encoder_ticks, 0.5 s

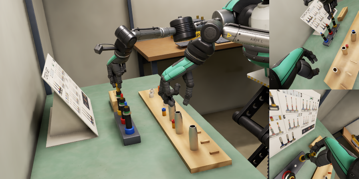R joints 94 -3 -73 38 39 -110 103, 649 -87 142, 0 1 -100, 30 -95 -1, 10, tips 13 33 125, 25 56 126, 6 59 125, -10 42 56, -22 42 51. L joints 86 73 -66 106 90 -67 2, 522 287 179, 0 0 -100, -87 50 1, 23, tips 15 -27 124, 24 -66 126, 7 -65 126, -10 -40 66, -21 -39 59. Torso joints 251. Base. Camera 774 1107 519, -15 -93 -32, -97 20 -12
3119,2016,1216,2481,2494,801,3221,10,13,33,125,25,56,126,6,59,125,-10,42,56,-22,42,51,3026,2883,1299,3250,3066,1281,2069,23,15,-27,124,24,-66,126,7,-65,126,-10,-40,66,-21,-39,59,251,0,0,2048

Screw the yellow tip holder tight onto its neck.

3083,2256,1191,2863,2556,982,2937,20,14,30,124,24,63,125,6,64,125,-10,40,63,-21,39,56,3025,2883,1299,3249,3066,1282,2069,23,15,-27,124,24,-66,126,7,-65,126,-10,-40,66,-21,-40,58,251,0,0,2048
